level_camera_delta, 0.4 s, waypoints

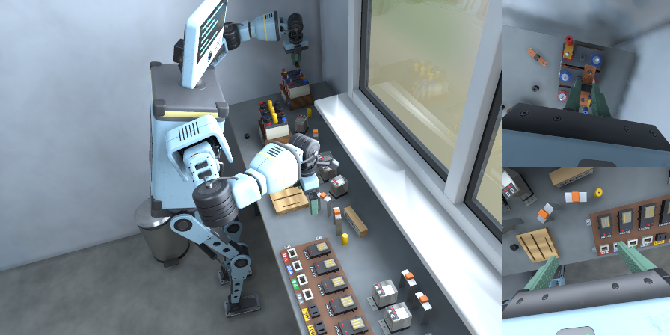R 40 909 871, 0 100 1, 23 1 -97, 110. L 86 901 1801, -5 98 19, 98 1 18, 19. Base. Camera 1113, -10 65 75, 99 15 0

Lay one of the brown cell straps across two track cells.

R500500500 L512526527501496498481 B500500500
